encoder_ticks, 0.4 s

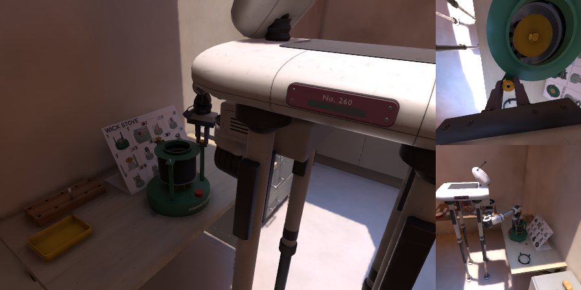R joints 100 96 -76 127 -77 98 -74, 539 -219 245, 0 0 -100, 98 21 0, 23. Torso joints 686. Base. Camera -98 585 725, 52 -74 -44, -81 -59 3
3189,3137,1187,3493,1175,3161,1207,23,686,0,0,2048

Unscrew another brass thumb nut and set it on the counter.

3187,3137,1186,3493,1170,3164,570,0,686,0,0,2048
